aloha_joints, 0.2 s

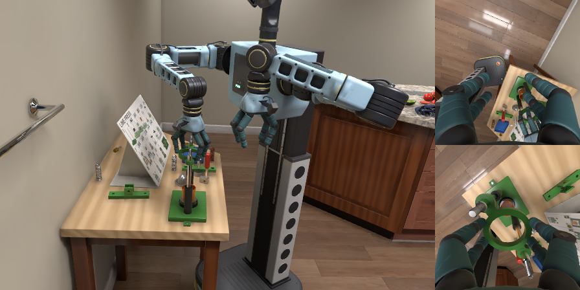R joints 90 14 -98 106 -91 84 -24, 357 26 985, -1 -2 -100, 45 -89 1, 67, tips 19 -41 131, 19 42 131, -19 41 131, -19 -41 131. L joints 84 85 -63 140 -74 104 46, 303 279 1115, -1 0 -100, 98 -18 -1, 54, tips 18 35 131, 19 -35 131, -19 -36 131, -19 35 131. Torso joints 761. Base. Camera 868 944 1455, -52 -76 -39, -84 54 6
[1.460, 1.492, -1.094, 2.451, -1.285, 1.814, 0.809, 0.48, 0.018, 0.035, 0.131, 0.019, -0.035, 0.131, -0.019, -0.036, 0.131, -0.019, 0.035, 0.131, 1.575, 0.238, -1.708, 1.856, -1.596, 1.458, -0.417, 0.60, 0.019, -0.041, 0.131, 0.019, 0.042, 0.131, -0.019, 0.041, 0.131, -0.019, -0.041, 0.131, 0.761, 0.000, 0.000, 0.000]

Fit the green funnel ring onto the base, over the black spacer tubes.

[1.460, 1.492, -1.094, 2.452, -1.285, 1.814, 0.809, 0.48, 0.018, 0.035, 0.131, 0.019, -0.035, 0.131, -0.019, -0.035, 0.131, -0.019, 0.035, 0.131, 1.497, 0.230, -1.790, 1.831, -1.700, 1.371, -0.414, 0.46, 0.019, -0.025, 0.130, 0.021, 0.017, 0.127, -0.017, 0.017, 0.128, -0.017, -0.018, 0.128, 0.761, 0.000, 0.000, 0.000]
